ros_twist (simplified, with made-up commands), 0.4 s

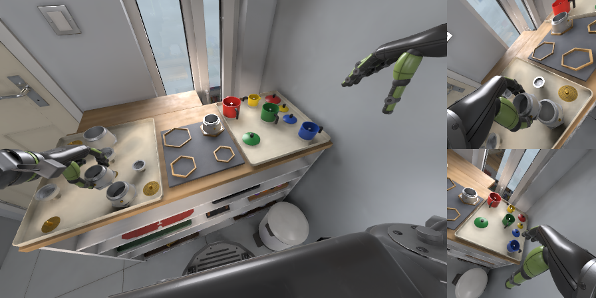R 342 -409 313, 0 0 -100, 100 0 0, 96, tips 15 -12 123, 21 106 124, 4 106 125, -13 107 122, -28 104 102. L 381 295 127, 2 -1 -100, -98 20 -2, 51, tips 15 -13 125, 24 -79 125, 6 -79 125, -10 -41 57, -22 -41 52. Base. Camera 95 -16 500, 62 -13 -77, -20 -98 0

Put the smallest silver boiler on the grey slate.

right_twist: {linear: {x: 0.001, y: 0.000, z: 0.000}, angular: {x: 0.00, y: 0.00, z: 0.00}}
right_gripper: {position: 0.096}
right_thumb: {thumb_x: 0.000, thumb_y: 0.000, thumb_z: 0.000}
right_index: {index_x: 0.000, index_y: 0.000, index_z: 0.000}
right_middle: {middle_x: 0.000, middle_y: 0.000, middle_z: 0.000}
right_ring: {ring_x: 0.000, ring_y: 0.000, ring_z: 0.000}
right_little: {little_x: 0.000, little_y: 0.000, little_z: 0.000}
left_twist: {linear: {x: 0.041, y: -0.214, z: 0.020}, angular: {x: -0.01, y: 0.00, z: -0.65}}
left_gripper: {position: 0.037}
left_thumb: {thumb_x: 0.001, thumb_y: -0.003, thumb_z: -0.002}
left_index: {index_x: 0.000, index_y: 0.000, index_z: 0.000}
left_middle: {middle_x: 0.000, middle_y: 0.000, middle_z: 0.000}
left_ring: {ring_x: 0.000, ring_y: -0.002, ring_z: -0.003}
left_little: {little_x: -0.001, little_y: -0.002, little_z: -0.004}
cmd_vel: {linear: {x: 0.000, y: 0.000}, angular: {z: 0.000}}
